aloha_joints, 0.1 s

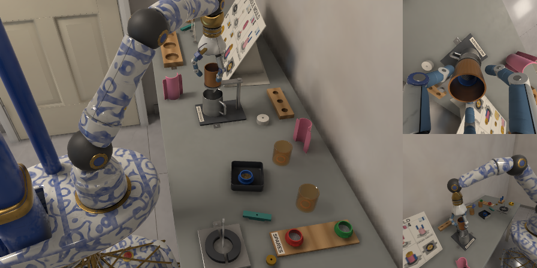R joints -12 34 26 76 -14 73 -58, 526 250 964, -1 0 -100, -10 100 1, 66, tips 0 -41 146, 36 20 147, -36 20 146. Torso joints 459. Base. Camera 57 -747 1707, 28 67 -68, 91 -41 -3
[-0.209, 0.600, 0.445, 1.330, -0.250, 1.270, -1.010, 0.47, 0.000, -0.041, 0.146, 0.036, 0.020, 0.147, -0.036, 0.020, 0.146, 0.459, 0.000, 0.000, 0.000]

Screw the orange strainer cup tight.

[-0.152, 0.617, 0.543, 1.332, -0.314, 1.279, -1.440, 0.47, 0.000, -0.042, 0.146, 0.035, 0.020, 0.147, -0.035, 0.020, 0.146, 0.459, 0.000, 0.000, 0.000]
